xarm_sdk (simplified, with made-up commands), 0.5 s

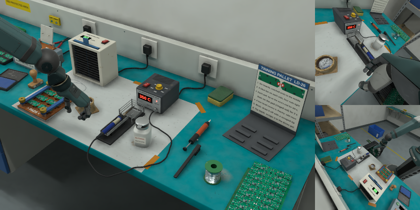R 626 128 101, -26 28 -92, 90 -27 -34, 28, tips 15 25 124, 24 69 125, 6 68 125. Base. Camera 832 -947 917, 6 80 -60, 100 -7 0
arm.set_servo_cartesian([625.5, 128.2, 100.9, -159.9, -10.2, 69.4])
arm.set_gripper_position(249)
arm.move_thumb(15.0, 25.4, 124.3)
arm.move_index(23.6, 68.5, 125.4)
arm.move_middle(6.3, 68.5, 125.2)
base.move(0.0, 0.0, 0.0)

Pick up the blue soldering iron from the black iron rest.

arm.set_servo_cartesian([707.4, 63.4, 97.4, -152.6, -9.3, 50.1])
arm.set_gripper_position(248)
arm.move_thumb(15.2, 25.1, 124.3)
arm.move_index(23.6, 67.8, 126.0)
arm.move_middle(6.2, 68.3, 125.1)
base.move(-0.1, 0.0, 0.0)
